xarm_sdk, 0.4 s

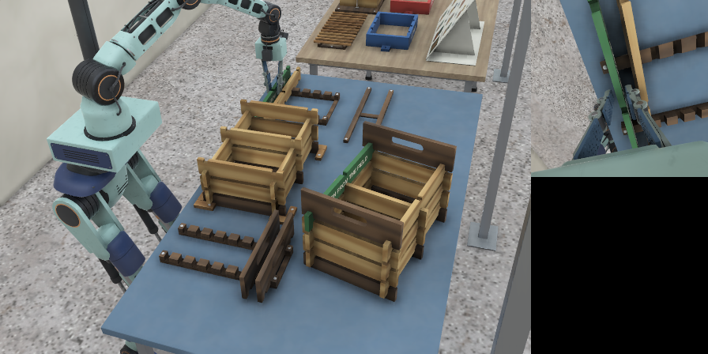R 317 574 852, 2 -1 -100, 100 2 2, 26. Base. Camera 1044 -1219 1944, -32 72 -61, 93 35 -7
arm.set_servo_cartesian([316.7, 574.4, 852.4, 179.1, 0.3, 91.0])
arm.set_gripper_position(162)
base.move(0.0, 0.0, 0.0)

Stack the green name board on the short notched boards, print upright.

arm.set_servo_cartesian([316.9, 574.3, 851.7, 179.4, -0.1, 91.0])
arm.set_gripper_position(2)
